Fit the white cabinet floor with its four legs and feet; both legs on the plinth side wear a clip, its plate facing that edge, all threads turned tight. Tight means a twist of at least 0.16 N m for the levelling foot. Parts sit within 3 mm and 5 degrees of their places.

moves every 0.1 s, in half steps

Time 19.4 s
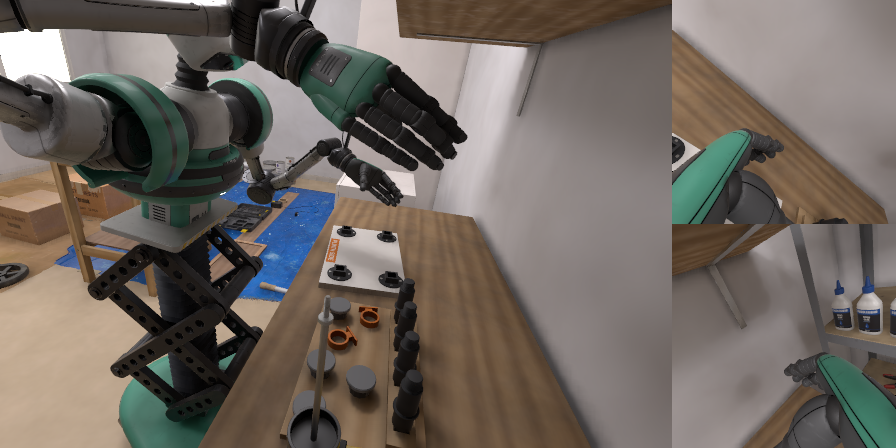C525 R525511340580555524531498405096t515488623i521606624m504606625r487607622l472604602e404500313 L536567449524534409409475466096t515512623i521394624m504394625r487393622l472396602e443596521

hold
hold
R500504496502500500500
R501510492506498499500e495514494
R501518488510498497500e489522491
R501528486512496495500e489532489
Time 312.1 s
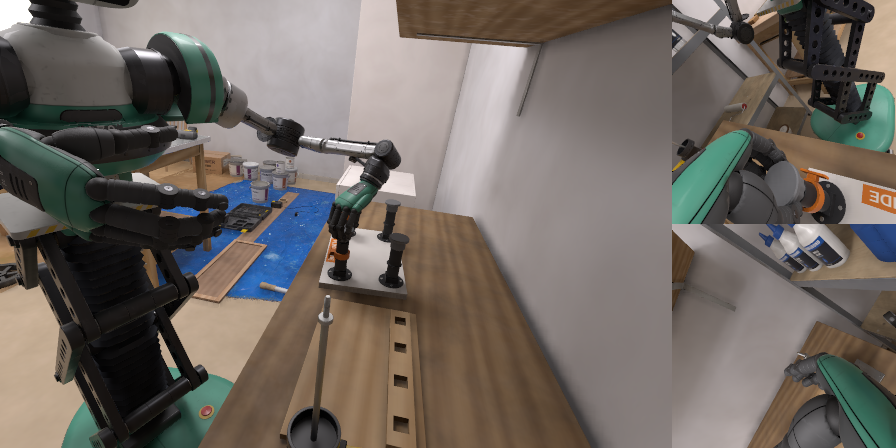C525 R466524325572502569563539433096t515488623i521606624m504606625r487607622l472604602e361578325 L512590431500600499579500562034t515477624i521427625m504430625r488434621l473431609e467544490

L500502500502496500500t500493499i500505499m500503499
Lt501500500i500501500m500501500
L500502500500492500500t500501500i500499500m500499500r500499500l500499500
L500502500500488500500t500501500i500498500m500498500r500498500l500498500
L500500500500478500500t500501500i500497500m500497500r500497500l500497500
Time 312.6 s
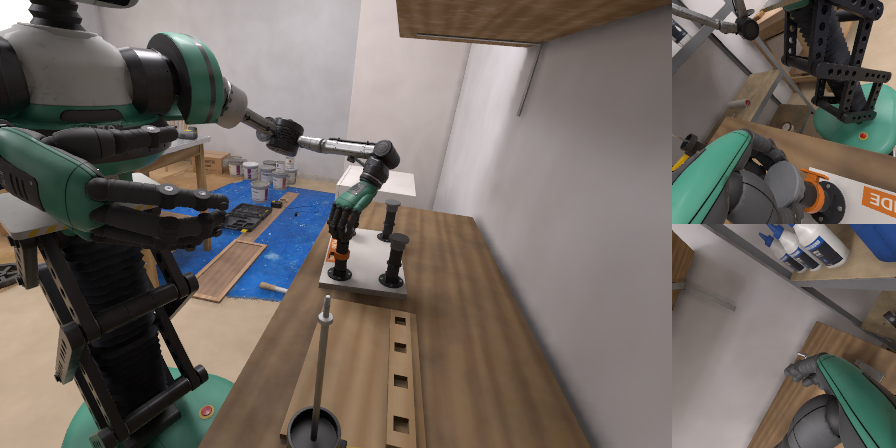C525 R467524325572502569563539433096t515488623i521606624m504606625r487607622l472604602e361578325 L512591431499600500575501566037t515480624i521426625m504428625r488433621l473430609e466544490

L500500500500464500500t500502500i500497500m500497500r500496500l500496500
L500500498500438500500t500505500i500496500m500494500r500491500l500491500
L500498498500416500500r500491500l500491500
L500496500500404500500i500499500
L498496500500402500500
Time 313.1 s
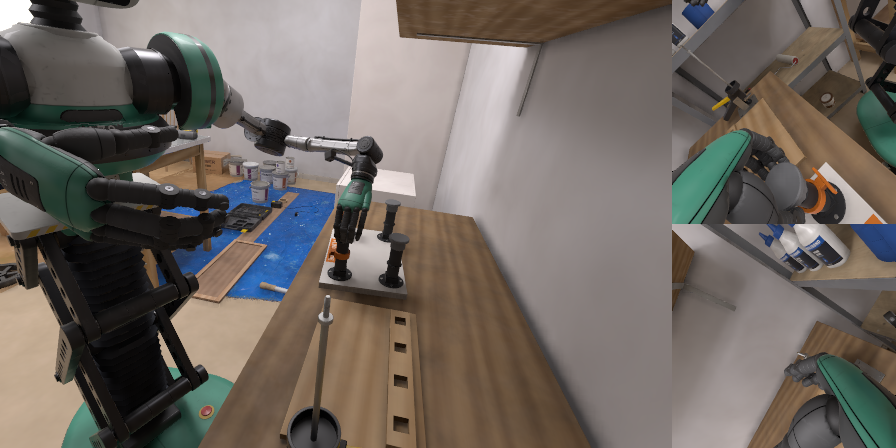C525 R467524325572502569563539433096t515488623i521606624m504606625r487607622l472604602e361578325 L513590431499600500524500597047t515484624i521422625m503422625r488422622l472420609e453548498

L500498500500402500500
L500498498500402500500
L500496498500402500500
L500496498500402500500
L500498498500402500500e457534484
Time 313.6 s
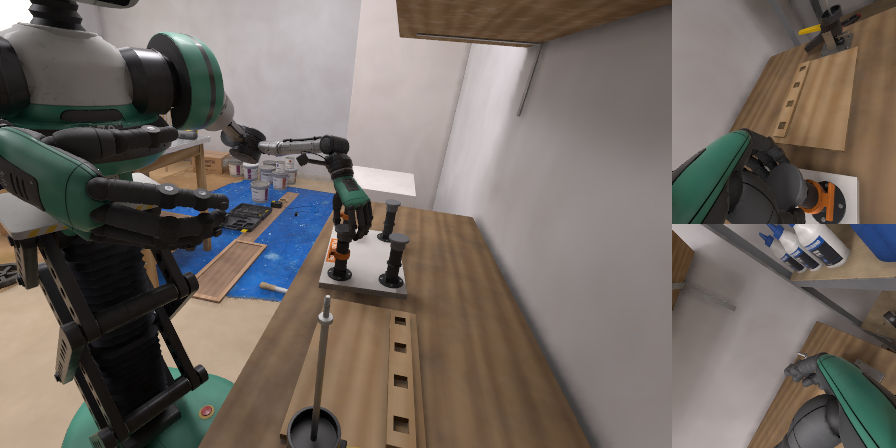C525 R467524325572502569563539433096t515488623i521606624m504606625r487607622l472604602e361578325 L513589431500600500439500579048t515485624i521422625m503422625r488421622l473419609e434556501

L500500496500402500500
L500500496500402500500
L500500496502400500500
L500500498502400502500
L500500498500404500500
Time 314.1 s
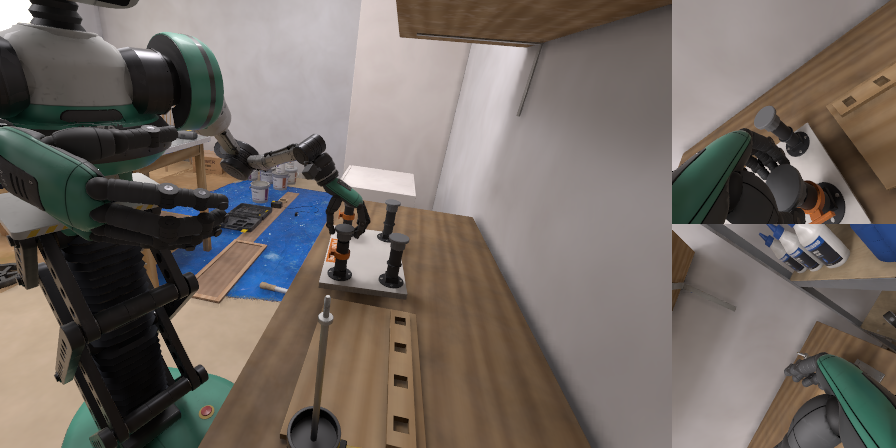C525 R466524325572502569563539433096t515488623i521606624m504606625r487607622l472604602e361578325 L513589431500600499400500501048t515485624i521422625m503422625r488421622l473419609e433567491

L500500498502418500500
L500500496502438502500
L498500496502464502500
L498502498
hold
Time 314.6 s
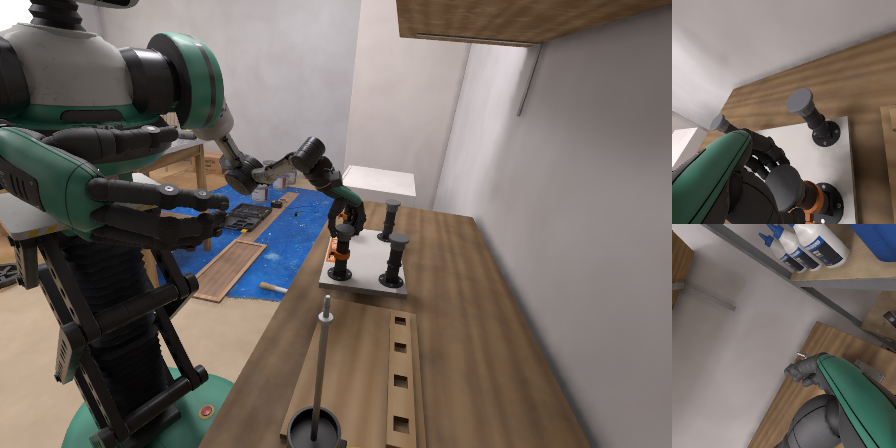C525 R467524325572502569563539433096t515488623i521606624m504606625r487607622l472604602e361578325 L513589430500600500411500455048t515485624i521422625m504422625r488421622l473419609e439573480

hold
hold
L500500500
Le491508487
Le481522468
Le474530454
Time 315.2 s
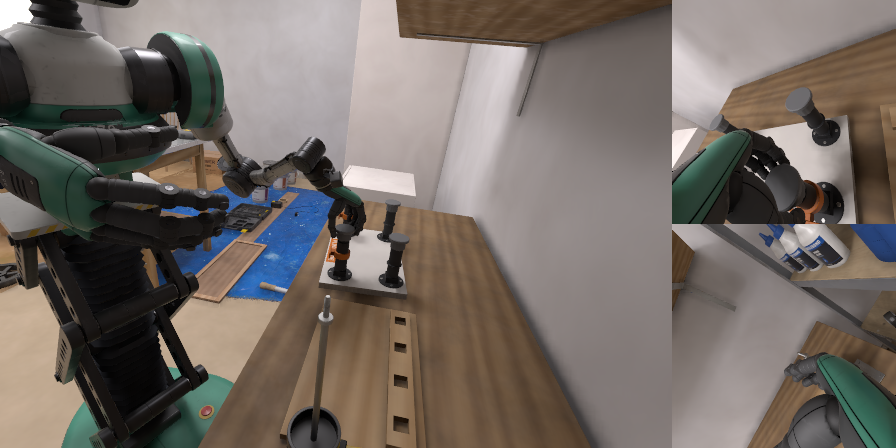C525 R467524325572502569563539433096t515488623i521606624m504606625r487607622l472604602e361578325 L513589430500600500411500455048t515485624i521422625m504422625r488421622l473419609e437575477

Le470530449
Le474526450
hold
hold
L500500500500500500500
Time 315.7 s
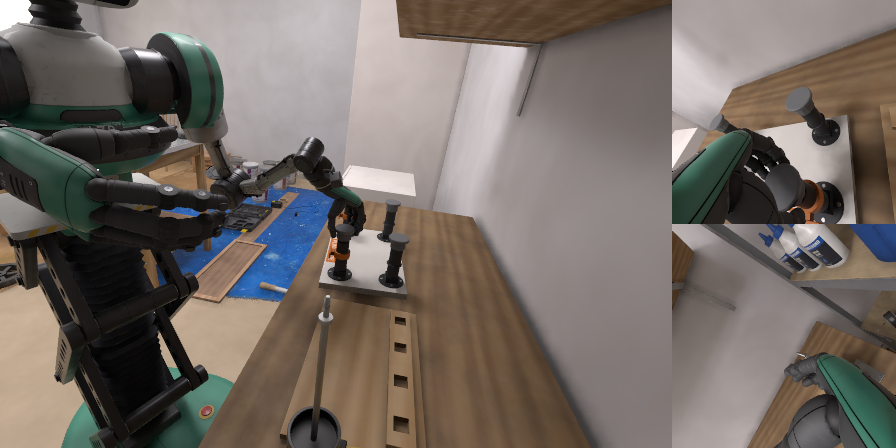C525 R467524325572502569563539433096t515488623i521606624m504606625r487607622l472604602e361578325 L513589430500600500411500455048t515485624i521422625m504422625r488421622l473419609e432580468

hold
hold
L500500500500502500500t500498500i500502500m500502500r500502500l500502500
Lt500495500i500505500m500505500r500505500l500505500
L500498500500502500500i500505500
L500498500500504500500t500496500i500505500m500505500r500505500l500505500
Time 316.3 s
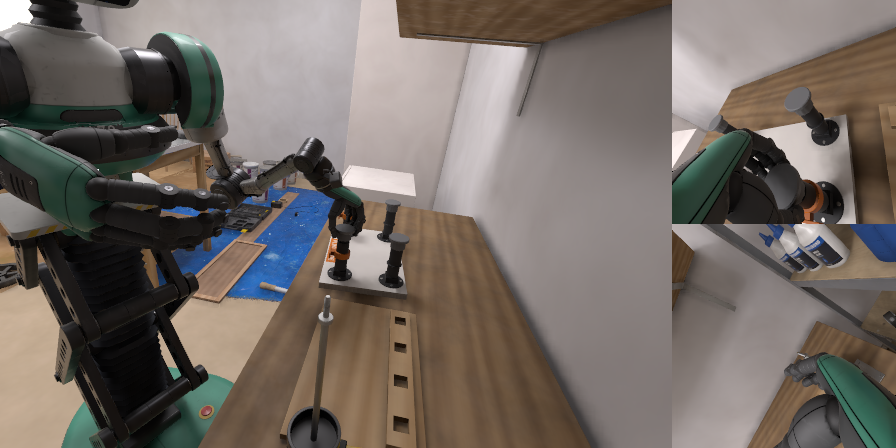C525 R467524325572502569563539433096t515488623i521606624m504606625r487607622l472604602e361578325 L513589430500600500410500456040t515481624i521426625m504426625r488425622l473424609e432580468

Lt500501500i500501500m500505500r500505500l500505500
L500500500500502500500m500505500r500505500l500505500
L500500500500502500500m500502500r500505500l500505500
L500500502500504500500t500492499i500504499m501500499
L498502502500506500500t501486498i500507499m501501499
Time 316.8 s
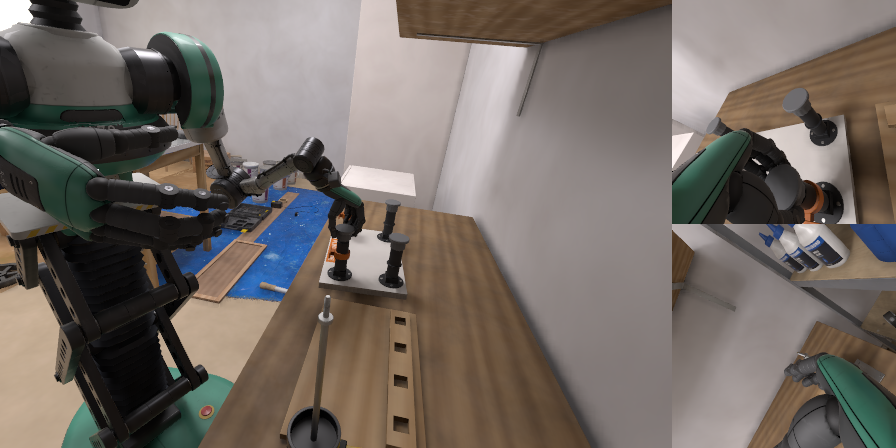C525 R467524325572502569563539433096t515488623i521606624m504606625r487607622l472604602e361578325 L513589430500600500409500459038t515482624i521427625m504429625r488433622l472431609e432580469

L498502500500512500500
L500502500500528500500i500507499m500504499r500501500l500501500
L500502500500548500500i500508499m500505499
L500504500500576500500t500489498
L498504500500598500500t500487498i500508498m500505499
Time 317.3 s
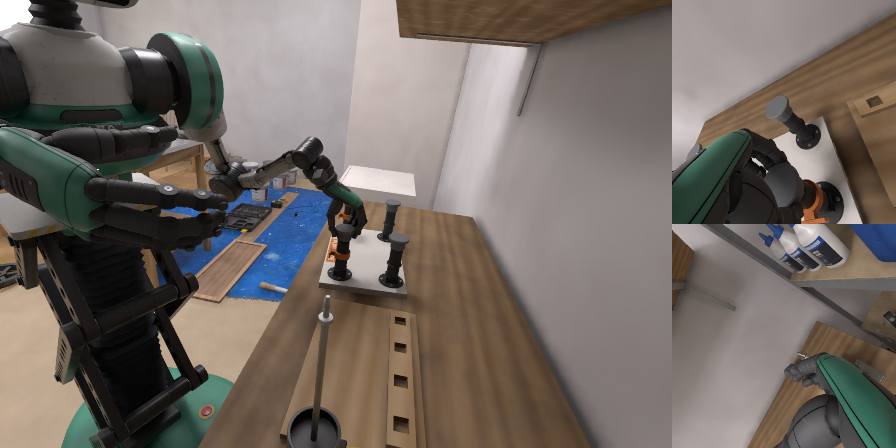C525 R466524325572502569563539433096t515488623i521606624m504606625r487607622l472604602e361578325 L513590430500600501400500494034t516478624i521429625m504430625r488434622l472432609e428576477

L498504502500608500500t500485497i499508498m500505499
L500504502498612502500i499508498
L500502502498612502500
L500502502498612500500e545456540
L500504502498612500500
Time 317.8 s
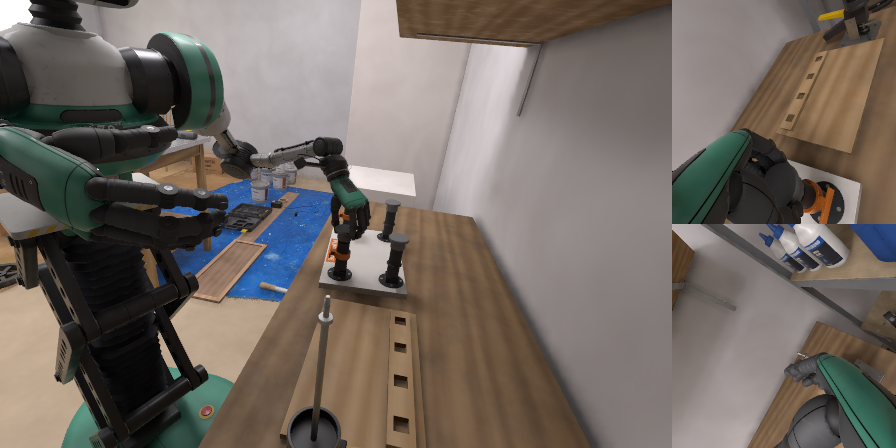C525 R466524325572502569563539433096t515488623i521606624m504606625r487607622l472604602e361578325 L512590431500600501442499581033t516478624i521429625m504430625r488434621l472432609e432564494

L500502502500612502500
L500502502500610502500
L500504502500612502500e591460488
L500504502500612502500
L502502504500608502500
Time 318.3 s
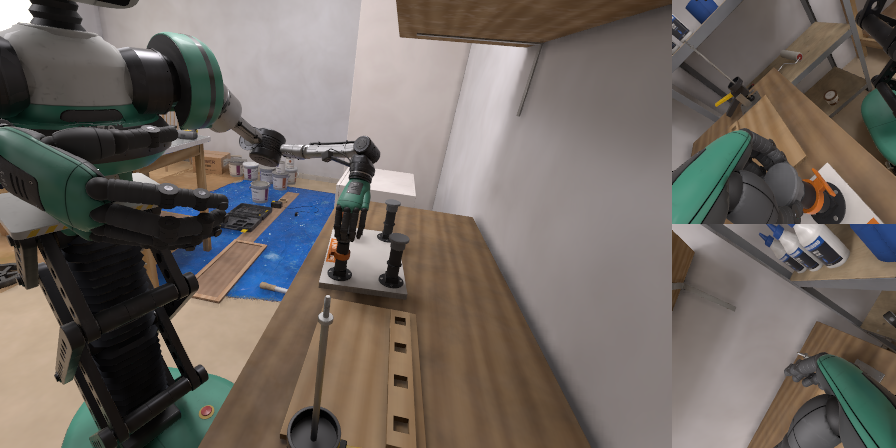C525 R466524325572503569563539433096t515488623i521606624m504606625r487607622l472604602e361578325 L512591431500600500539500592032t516477623i521430625m504430625r488434621l472432609e455553493

L502502504500588500500
L502502504502566500500e552464480
L500502502502536500500
hold
hold
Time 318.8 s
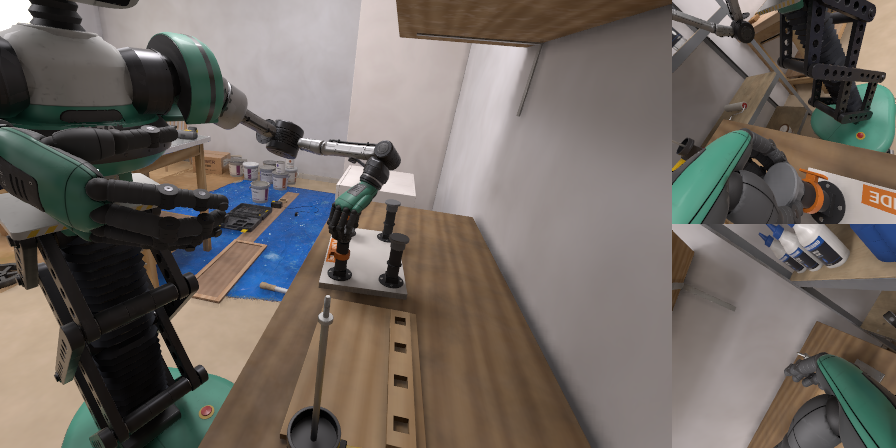C525 R466524325572502569563539433096t515488623i521606624m504606625r487607622l472604602e361578325 L512591431500600500578500562032t516477623i521429625m504430625r488434621l472432609e466546489

hold
Lt499493499i500504499m500503499e502490504
L502502500500496500500t501500500i500501500m500501500
L502502502500492500500t500501500i500499500m500499500r500499500l500499500
L500502502502490500500t500501500i500498500m500498500r500498500l500498500e495492510
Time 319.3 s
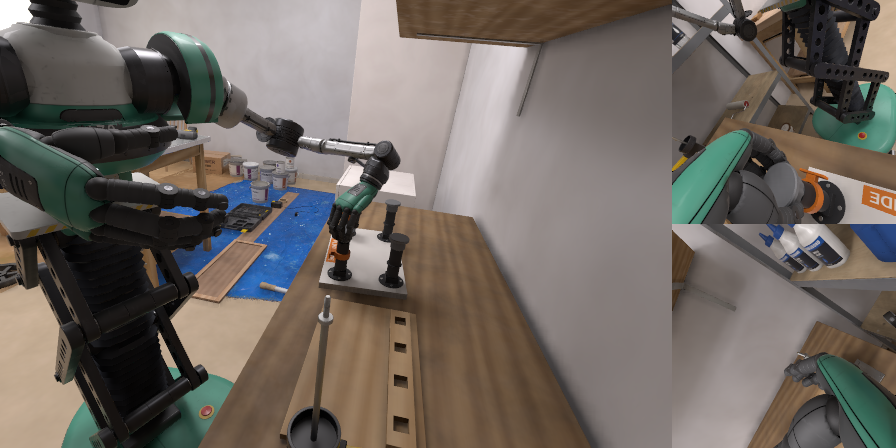C525 R466524325572502569563539433096t515488623i521606624m504606625r487607622l472604602e361578325 L512591431500600499576501565035t516479624i521429625m504429625r488434622l472432609e466545490

L500500500502480500500t500501500i500497500m500497500r500497500l500497500
L498500498500464500500t500502500i500497500m500497500r500496500l500496500
L498500498500438500500t500505500i500496500m500495500r500491500l500491500
L498498500500416500500t499504500i500496500r500490500l500490500
L500498500500404498500
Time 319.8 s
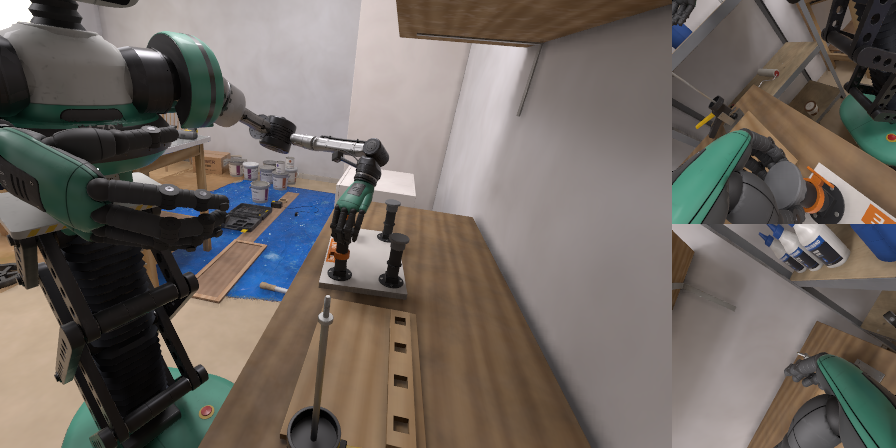C525 R467524325572502569563539433096t515488623i521606624m504606625r487607622l472604602e361578325 L512591431499600500541500591045t516483624i521423625m504423625r488424622l472422609e457545497

L500498500500402498500t499502501
L500498500500402500500e414544515
L500498500498402500500
L500498498500402500500
L500498498500402500500
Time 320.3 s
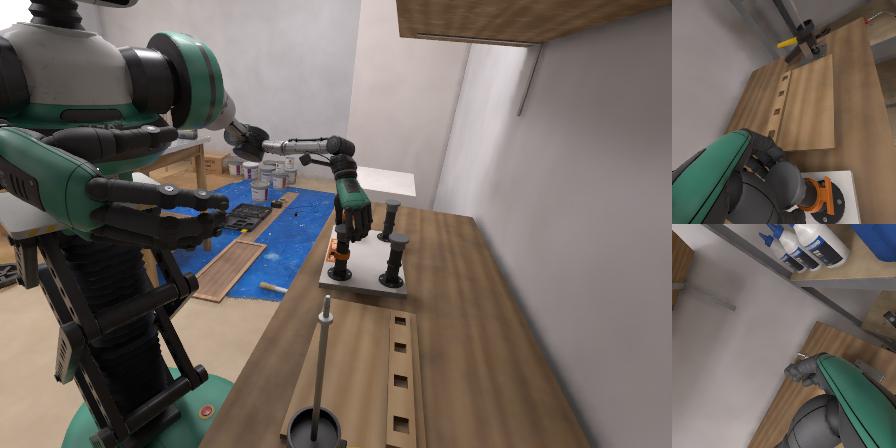C525 R467524325572502569563539433096t515488623i521606624m504606625r487607622l472604602e361578325 L513591431500600500454499589048t515485625i521422625m504422625r488421622l472419609e437554501

L500500498500402500500
L500500498500402500500e470544471
L500500496500402500500
L500500496500400500500
L502500496502400500500
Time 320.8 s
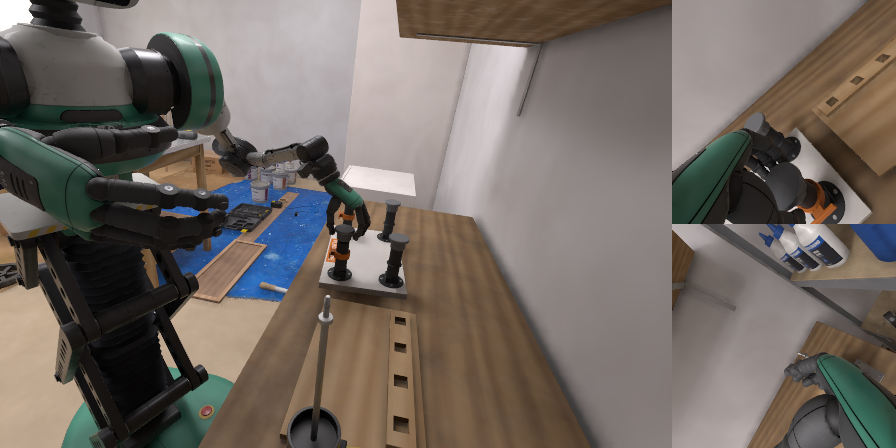C525 R466524325572502569563539433096t515488623i521606624m504606625r487607622l472604602e361578325 L513590431500600499402500519048t515485625i521422625m504422625r488421622l472419609e430565493

L500500496502404500500
L500500496502418500500i500500501
L498500498502438502500
L498500498502466502500
L498500498502488502500
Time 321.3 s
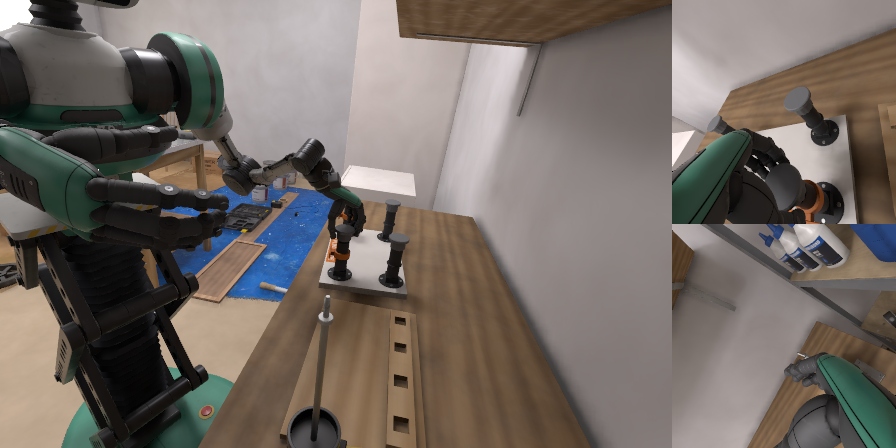C525 R467524325572502569563539433096t515488623i521606624m504606625r487607622l472604602e361578325 L513590431500600500410500456048t515485625i521422626m504422625r488421622l472419609e437573479

hold
hold
hold
hold
Le493506491
Le480520472
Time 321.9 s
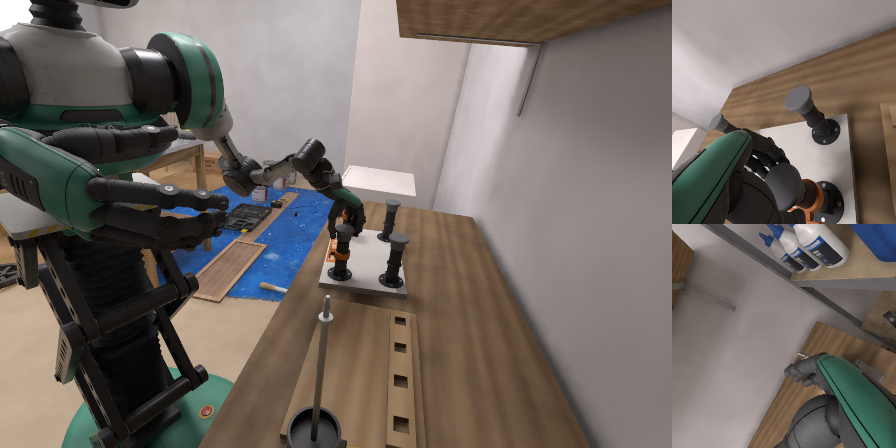C525 R467524325572502569563539433096t515488623i521606624m504606625r487607622l472604602e361578325 L513590431500600500411500455048t515485625i521422626m504422625r488421622l472419609e438574478

L500502500e472528455
L500502500e470530449
Le472526450
hold
hold
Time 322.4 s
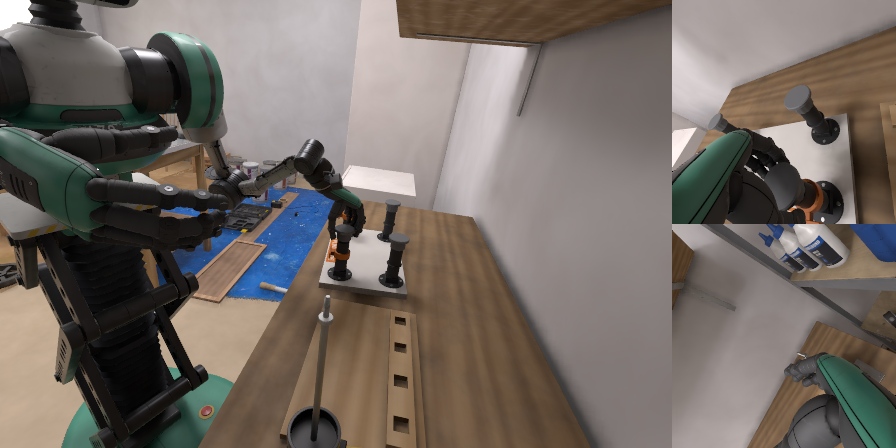C525 R467524325572502569563539433096t515488623i521606624m504606625r487607622l472604602e361578325 L513590431500600500411500455048t515485625i521422626m504422625r488421622l472419609e431580467

hold
Lt500498500i500503500m500501501r500502500l500501500
L500500500498502500500t500494500i500506500m500504501r500505500l500505500
L500500500498504500500i500506500m500505500
Lt500495500i500507500m500506500r500505500l500505500
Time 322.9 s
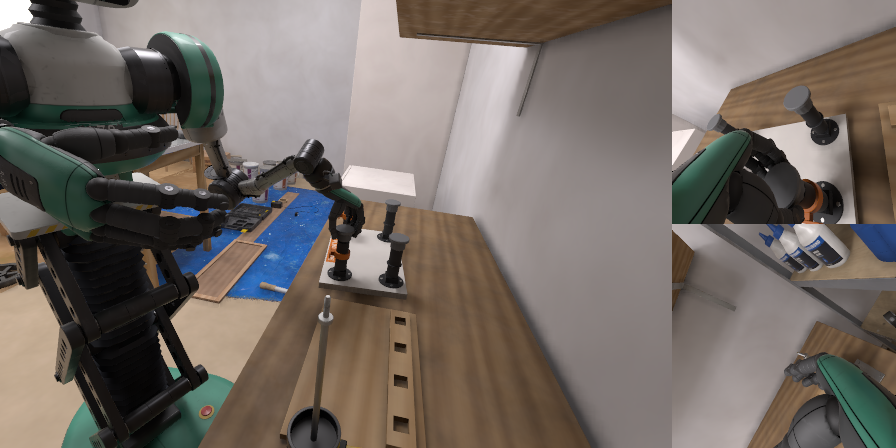C525 R467524325572502569563539433096t515488623i521606624m504606625r487607622l472604602e361578325 L513590431500600499410500457039t515481625i521427626m504425626r488425622l472423609e431580467

L500498500500502500500t500495500i500507500m500506500r500505500l500505500
L500500500500504500500t500500499i500501500m500505500r500505500l500505500
Li500500499m500506499r500505500l500505500
L498500500500504500500t501493499i500506499m501501499r500507500l500507500
L498500500500506500500t501486498i500509498m501502499r500506500l500506500
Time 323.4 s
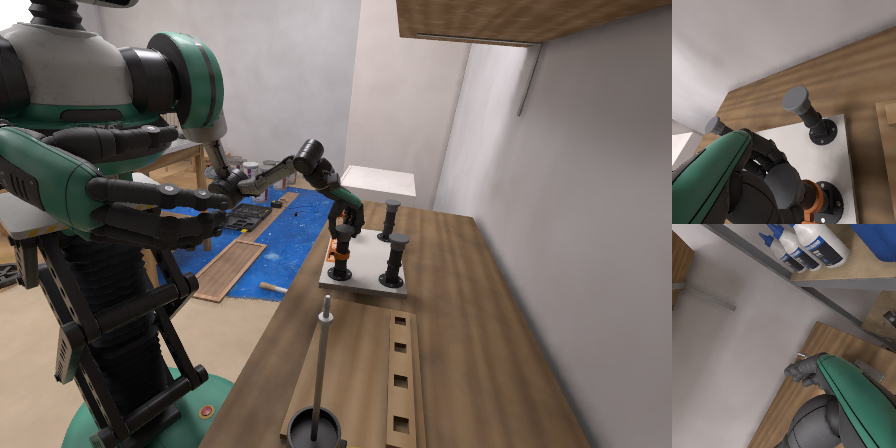C525 R467524325572502569563539433096t515488623i521606624m504606625r487607622l472604602e361578325 L513590431500600500409500459036t515481624i521430626m504431626r488433622l472431609e430580468

L500502500500512500500t500487498
L500502500500528500500t500488498i500509498m500503499
L498502500500548500500t500488498m500504499
L498504500500574500500t500487498i499510498
L500504500500598500500t500485497i499511498m500505499
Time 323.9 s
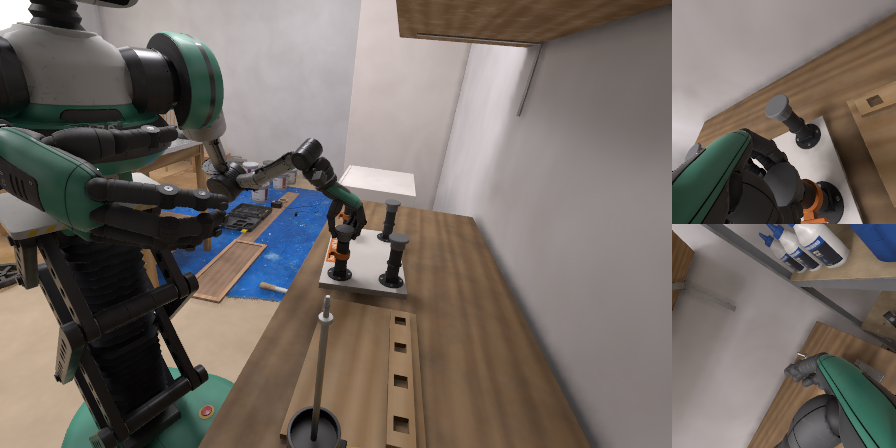C525 R466524325572502569563539433096t515488623i521606624m504606625r487607622l472604602e361578325 L513591431500600500400500494033t515478624i522431626m504430625r488437622l472435609e427577477

L498504502500610500500t501484496i499512497
L498504502500612500500t501483496
L500504502500612502500t501484497e531452557
L500504502500610502500m501506498
L500504502500610502500
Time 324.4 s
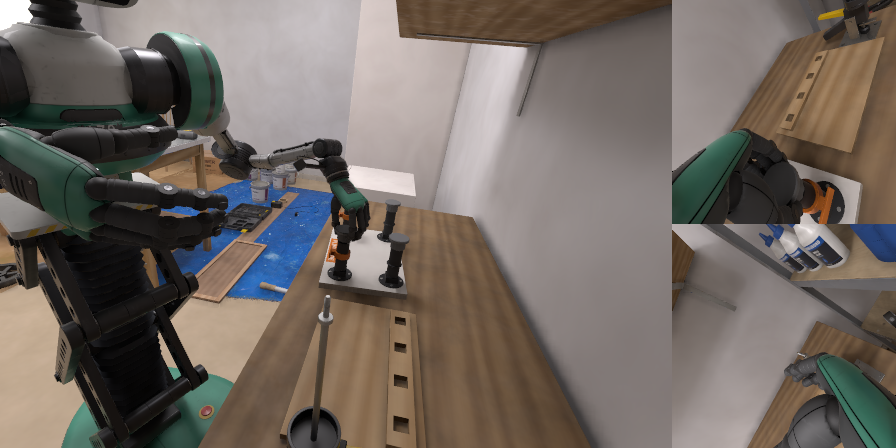C525 R466524325572502569563539433096t515488623i521606624m504606625r487607622l472604602e361578325 L512591431501600501441500581032t515477624i521431625m504430625r488437622l472435609e432564493

L500504504500612502500
L500504504500612502500e588460499
L500504502500612502500
L502504502500612500500
L502504504502608500500
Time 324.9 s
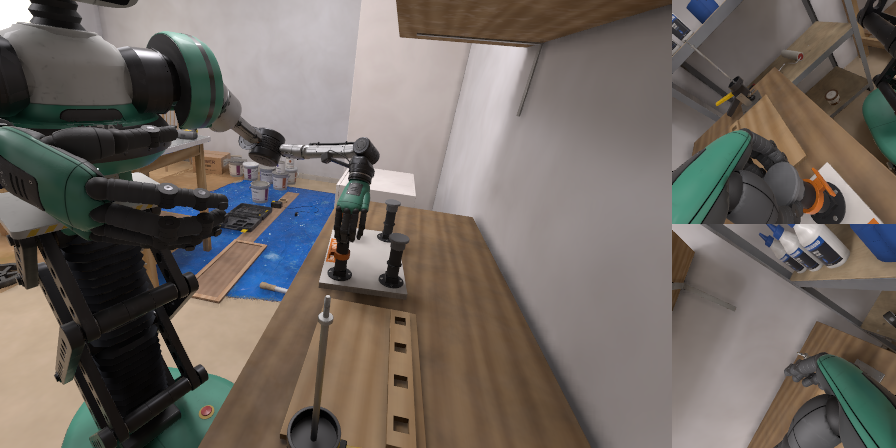C525 R466524325572503569563539433096t515488623i521606624m504606625r487607622l472604602e361578325 L512591431501600499538501592032t516477624i521431625m504431625r488437622l472435609e454553494

L502504504502590500500
L502504504502566500500e554466478
L502504502502536500500
L502504504502514500500
hold
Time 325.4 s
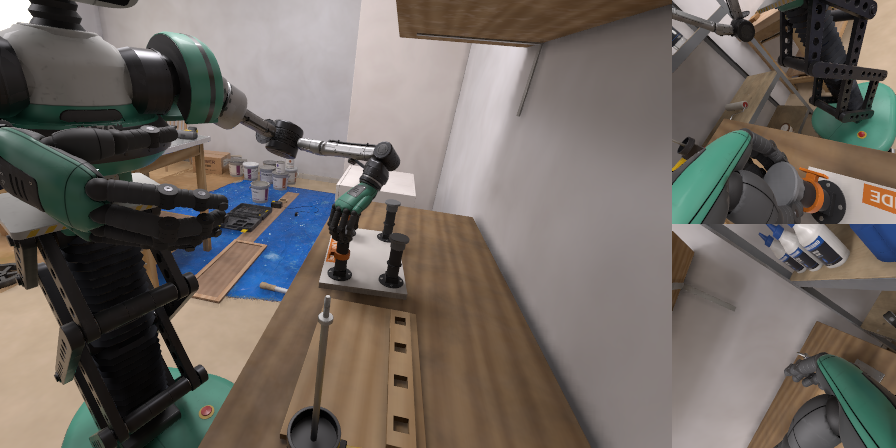C525 R466524325572502569563539433096t515488623i521606624m504606625r487607622l472604602e361578325 L512592431500600499578500562032t516477624i521431625m504431625r488437622l472435609e466546489

L500504502
Lt499488498i500509498m500504499
L500504500502498500500t500496500i500503500m500501500
L500504500502496500500t500501500i500499500m500499500r500499500l500499500
L500504500502492500500t500501500i500499500m500499500r500498500l500498500
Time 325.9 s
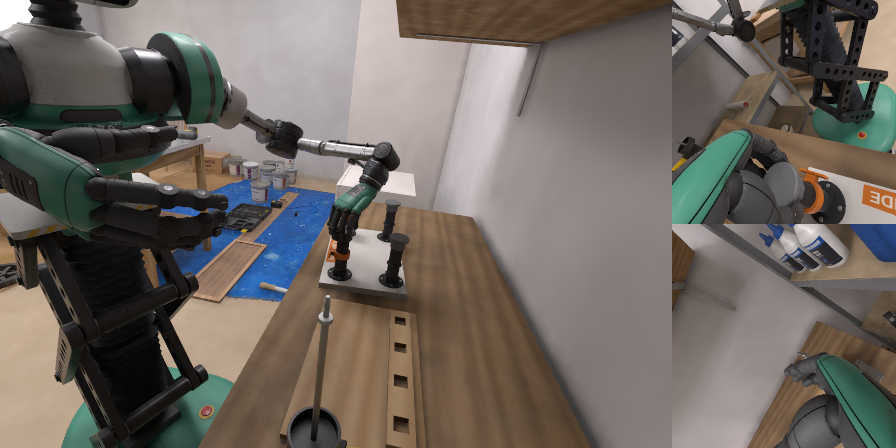C525 R466524325572502569563539433096t515488623i521606624m504606625r487607622l472604602e361578325 L512592431500600499577501564035t515479624i522429626m504429625r488437622l472435609e466546489

L502504502502488500500t500501500i500498500m500498500r500497500l500497500
L500502502502478500500t500502500i500498500m500497500r500497500l500497500
L500500500500464500500t500505500i499493500m500494500r500493500l500493500
L498498500500440500500t500505500m500494500r500488500l500488500
L498496498500416500500r500489500l500489500
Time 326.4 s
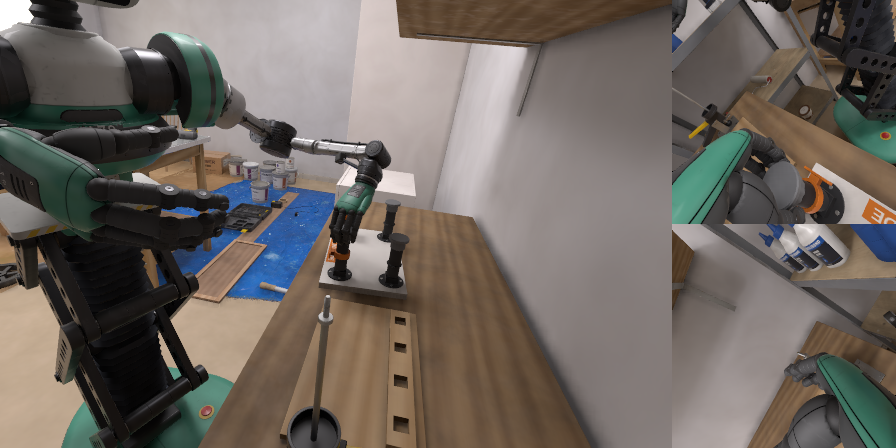C525 R467524325572502569563539433096t515488623i521606624m504606625r487607622l472604602e361578325 L512592431500600500549500587046t515484624i521422626m504423625r488426622l472423610e460547494

L498496500500404500500
L500496500500402500500
L500496500500402500500
L500496498500402500500
L500496498500402500500
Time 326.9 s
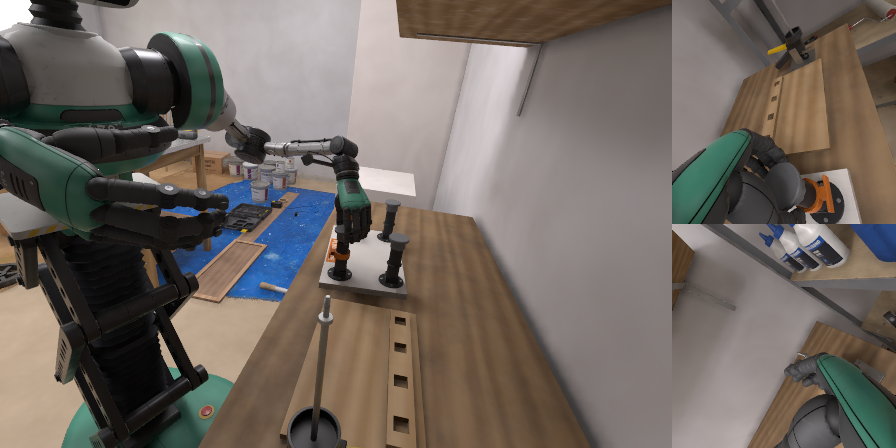C525 R467524325572502569563539433096t515488623i521606624m504606625r487607622l472604602e361578325 L512591431500600500462500592048t515485624i521422626m504422625r488422622l472419609e440555500

L500496498500402500500
L500498498500402500500e451538480
L500498496500402500500
L500500496500400500500
L500500496500400500500
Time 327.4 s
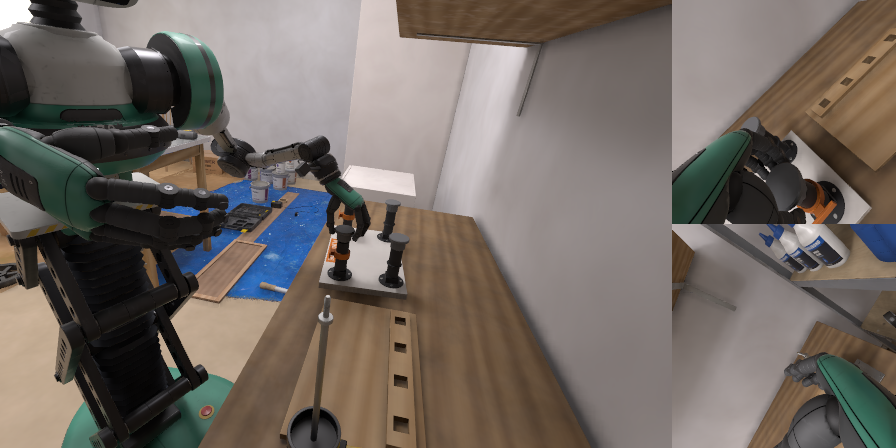C525 R466524325572502569563539433096t515488623i521606624m504606625r487607622l472604602e361578325 L513590431500600499404500527048t515485624i521422626m504422625r488421622l472419609e429564494

L500500498500402500500
L500500498500404500500
L500500496502418500500
L500500496502438502500
L498500498502466502500
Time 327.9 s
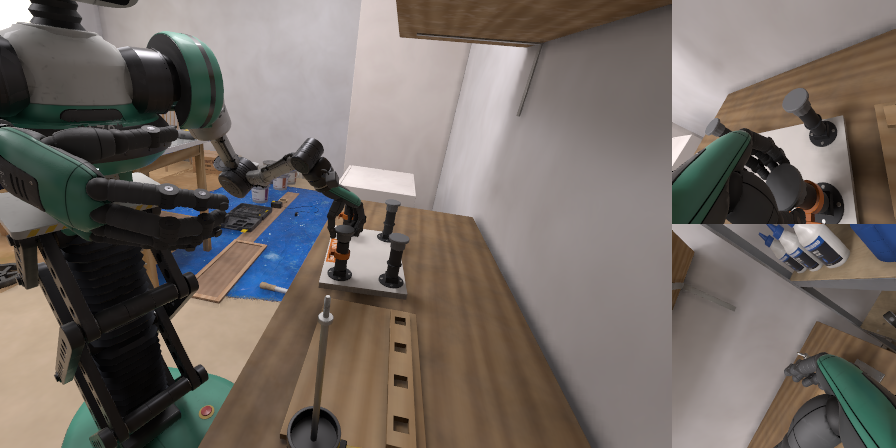C525 R467524325572502569563539433096t515488623i521606624m504606625r487607622l472604602e361578325 L513590431501600499410500457048t515485624i521422626m504422625r488421622l472419609e435574478

L498502498502488502500
hold
hold
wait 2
Lt500494500i500506500m500505500r500505500l500504500
L500500500500502500500
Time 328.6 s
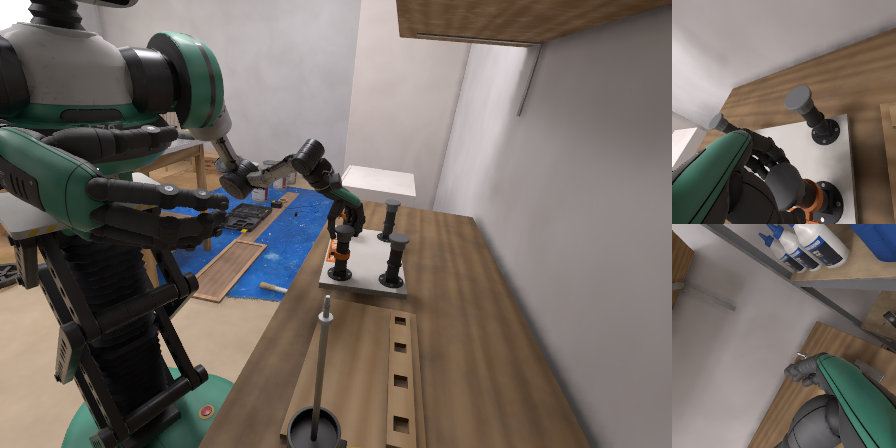C525 R467524325572502569563539433096t515488623i521606624m504606625r487607622l472604602e361578325 L513590430500600500411500455046t515484624i521423626m504423625r488423622l472420609e436575476

L500500500500504500500t500494500i500506500m500505500r500505500l500504500
Lt500501500i500501500m500505500r500505500l500504500
L500498500500502500500m500505500r500505500l500504500
L500498500500502500500m500505500r500505500l500505500
L500500500500504500500t500495499i500504499m500500499r500504500l500506500
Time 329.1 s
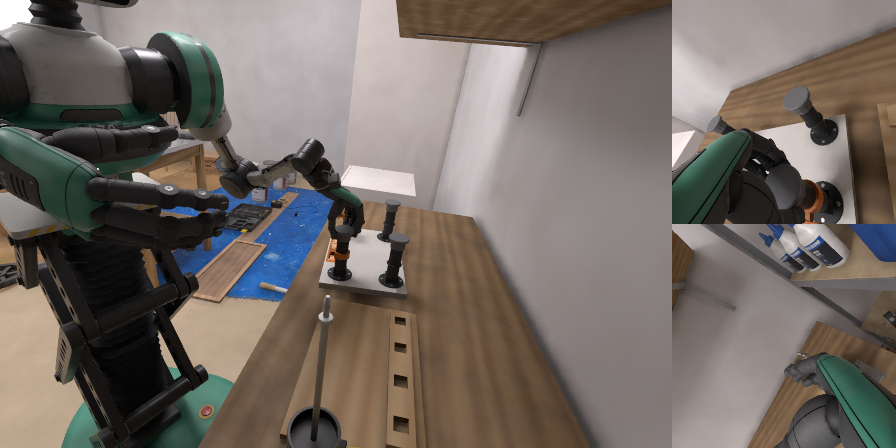C525 R467524325572502569563539433096t515488623i521606624m504606625r487607622l472604602e361578325 L513590430500600500410500457040t515483624i521426626m504430626r488431622l472427609e436575477

L500500500500504500500t500487498i500507499m500501499r500503500
L500502500500506500500t501482497i500509498m500502499
L500502500500512500500t501486498m500504499
L500502500500528500500t500491499i500507499
L498502502500546500500
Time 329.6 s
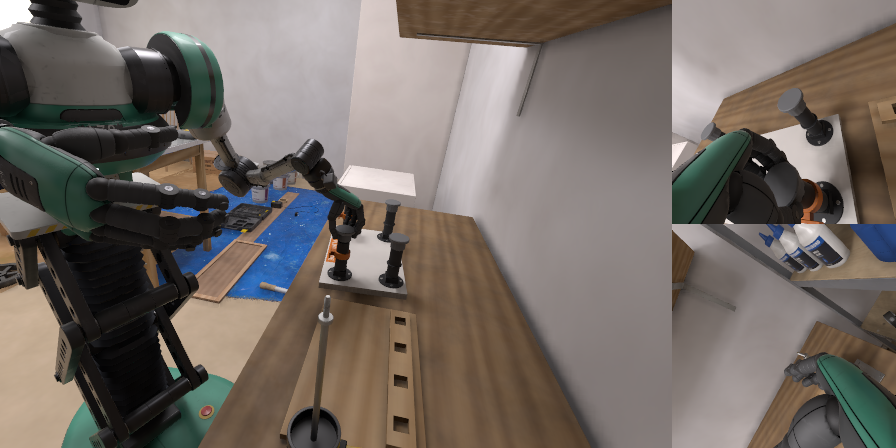C525 R467524325572502569563539433096t515488623i521606624m504606625r487607622l472604602e361578325 L513591430500600500405500468034t516478624i521429625m504429625r488434622l472432609e434574480

L498502502500572502500t500490498
L500504502500590502500t500488498i499508499
L500504502500598500500t500486497i499508498m501505499
L500504502498600500500t500486497i500509498
L500504502498602500500
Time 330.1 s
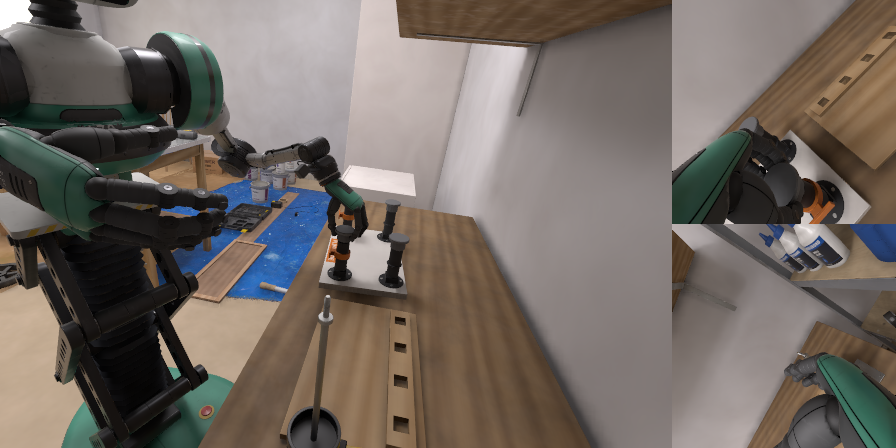C525 R466524325572502569563539433096t515488623i521606624m504606625r487607622l472604602e361578325 L512591431500600501411499545033t516478624i521429625m504430625r488434622l472432609e429563495

L500504502498602500500
L500504502500600502500
L500504502500600502500
L500504502500602502500e570468498
L500504502500602502500
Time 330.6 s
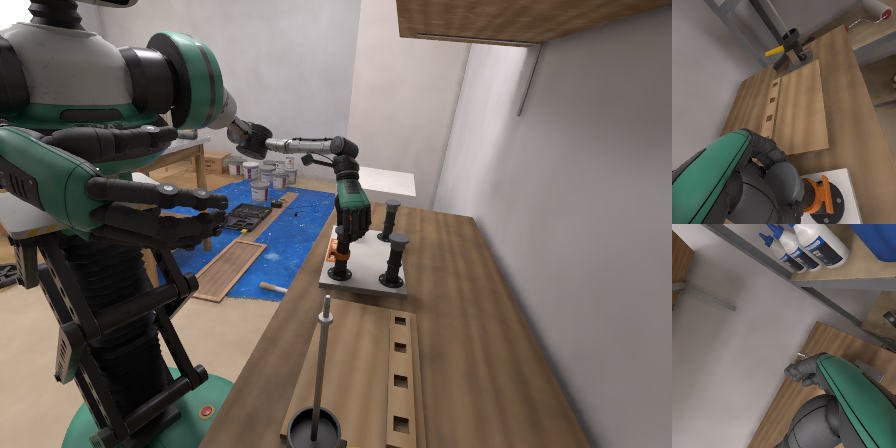C525 R466524325572502569563539433096t515488623i521606624m504606625r487607622l472604602e361578325 L512591431500600500482500598033t516477624i522429625m504430625r488434622l472432609e443551501

L502504502500602502500
L502504502500602500500
L502504502500602500500
L502504504502598502500
L501504506502582502500
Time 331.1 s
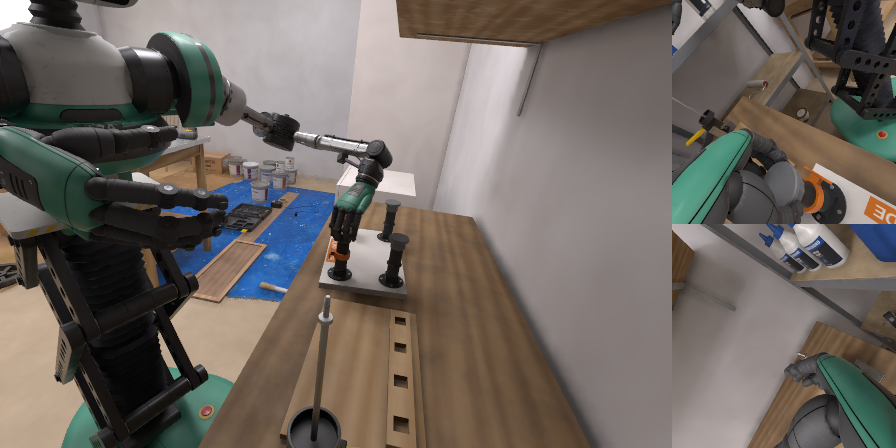C525 R466524325572502569563539433096t515488623i521606624m504606625r487607622l472604602e361578325 L512592431500600499567501574032t516477624i522429625m504430625r488434622l472432609e464541494

L500504504502564500500
L500502502502538500500
hold
hold
hold
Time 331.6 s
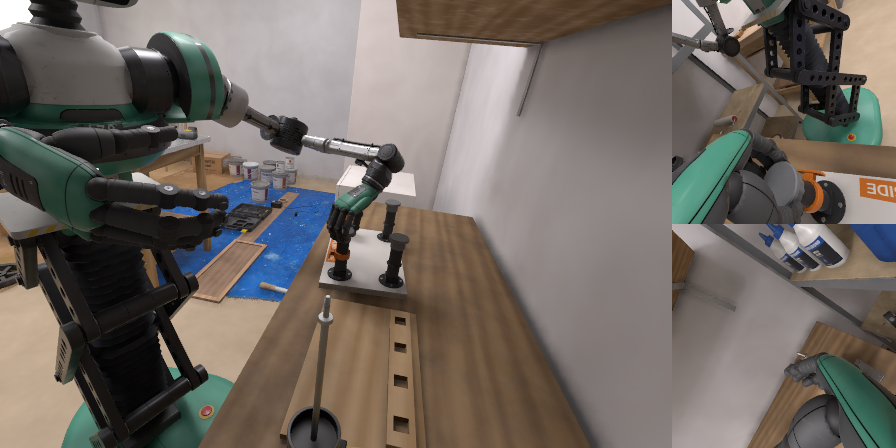C525 R466524325572502569563539433096t515488623i521606624m504606625r487607622l472604602e361578325 L513592431499600499586501551032t516477624i522429625m504430625r488434622l472432609e469543488

L500504502502498500500t500491499i499506499m500504499
L500504502502496498500t500497500i500502500m500501500
L500504502502494498500t500501500i500499500m500499500r500499500l500499500e499490508
L500504502502490500500i500499500r500498500l500498500
L502502500502478500500t500501500i500498500m500498500r500497500l500497500
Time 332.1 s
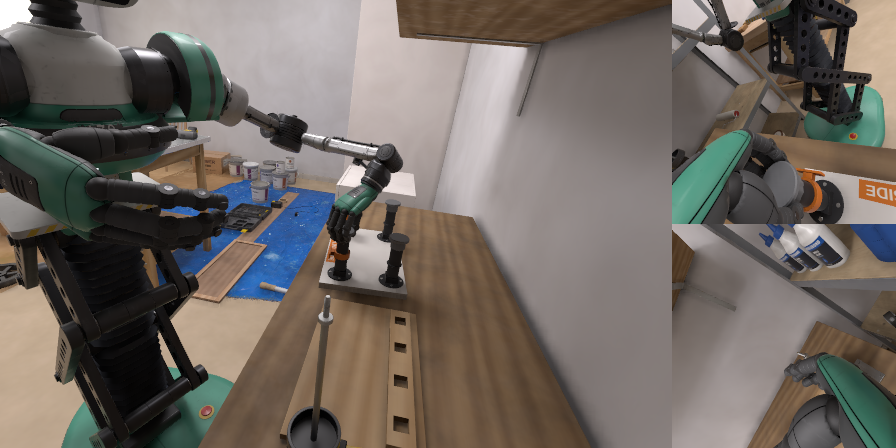C525 R467524325572502569563539433096t515488623i521606624m504606625r487607622l472604602e361578325 L513592431500600500583500556036t516479624i522428625m504428625r488433622l472431609e469541489

L500500500500464500500t500502500i500497500m500497500r500497500l500497500
L498498500500442500500t500505500i500495500m500494500r500494500l500494500
L498496500500424500500t500505500r500490500l500490500
L498496498500410500500i500497500e434506549
L498498498500402500500
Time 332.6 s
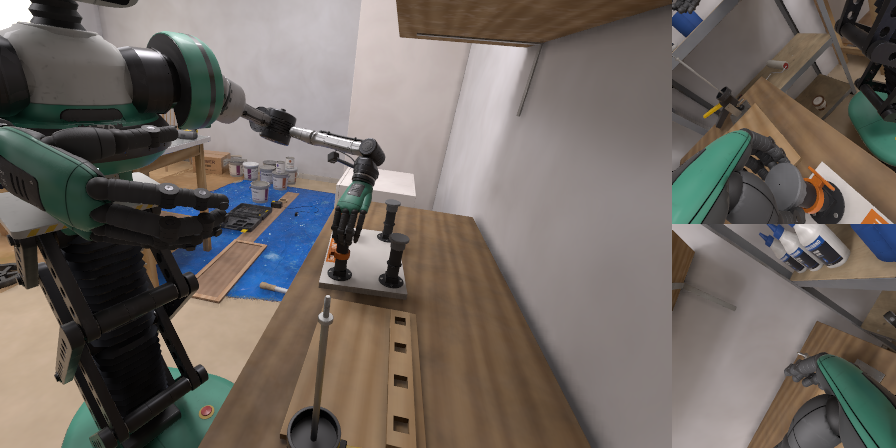C525 R467524325572502569563539433096t515488623i521606624m504606625r487607622l472604602e361578325 L512592431499600500532500595047t515484624i522423625m504422625r488422622l472420609e459539499

L498500502500396500500
L500498502500394498500i499499500
L500498502500394498500
L500498500500398500500
L500498498498400500500
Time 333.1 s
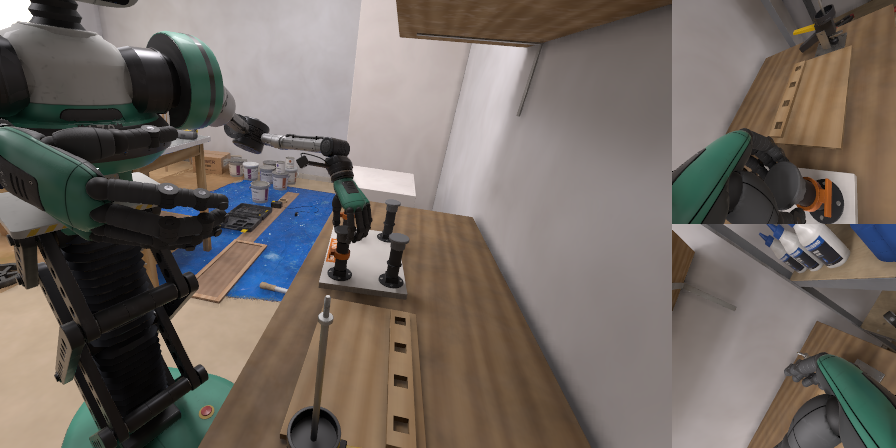C525 R466524325572502569563539433096t515488623i521606624m504606625r487607622l472604602e361578325 L512591432499600500441499581048t515485624i521422625m504422625r488421622l472419609e437548505

L500500496500400500500
L500500496500398500500e478550472
L500500498500396500500
L500500498500394500500
L500500496502394500500
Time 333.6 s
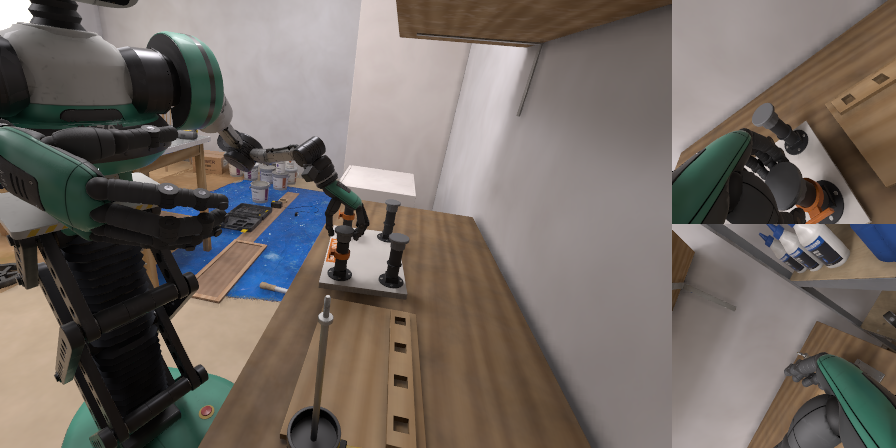C525 R466524325572502569563539433096t515488623i521606624m504606625r487607622l472604602e361578325 L513591431500600499400500500048t515485624i521422625m504422625r488421622l472419609e433560497

L500498496502406500500e557534445
L500498498502426500500
L500500500502454500500
L498502500502480502500
L498500500
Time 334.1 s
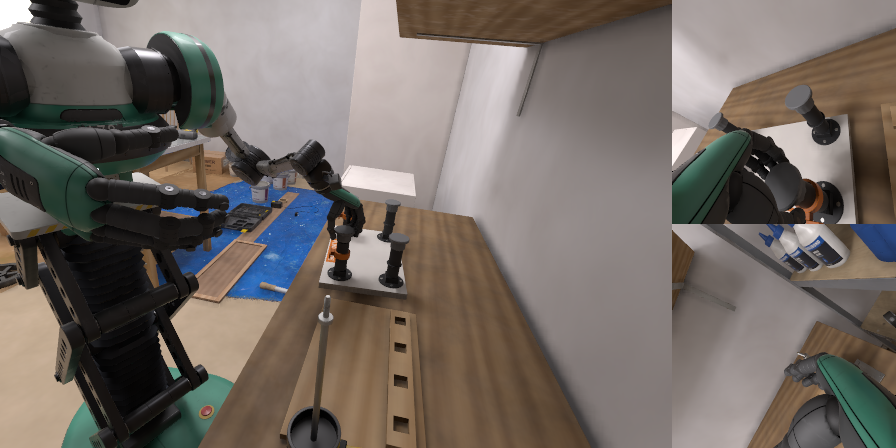C525 R467524325572502569563539433096t515488623i521606624m504606625r487607622l472604602e361578325 L513591431500600500411500455048t515485624i521422625m504422625r488421622l472419609e442567486

hold
hold
Le495510492
Le482528472
L500500500e471540457
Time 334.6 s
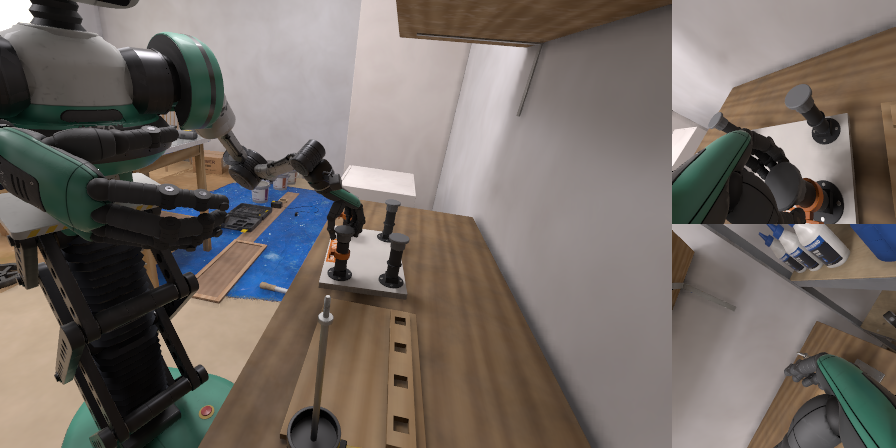C525 R467524325572503569563539433096t515488623i521606624m504606625r487607622l472604602e361578325 L513591431500600500411500455048t515485624i521422625m504422625r488421622l472419609e441569484

Le466540451
Le466536447
Le474528456
hold
hold
